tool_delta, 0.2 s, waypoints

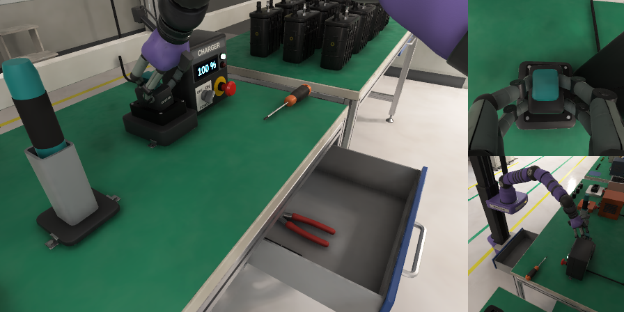R -177 251 622, -44 81 39, 54 -11 83, 24, tips 18 -20 146, 18 20 146, -18 29 146, -18 -30 146. Camera 1166, -2 58 82, 100 3 0

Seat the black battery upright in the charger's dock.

R496504506508500506485t500522490i500469485m500468488r500532488
